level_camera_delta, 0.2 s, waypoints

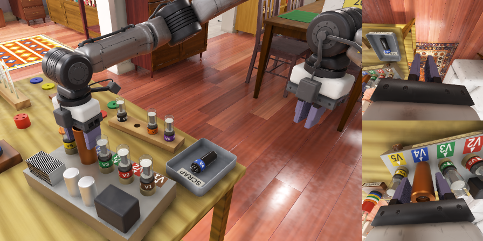R -224 392 497, 0 100 0, 85 0 -52, 55. L 263 297 449, 0 100 0, 62 0 -79, 14. Base. Camera 519, 1 57 82, 100 -2 0

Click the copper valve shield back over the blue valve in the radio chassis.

R500477500 L500500500 B500500500
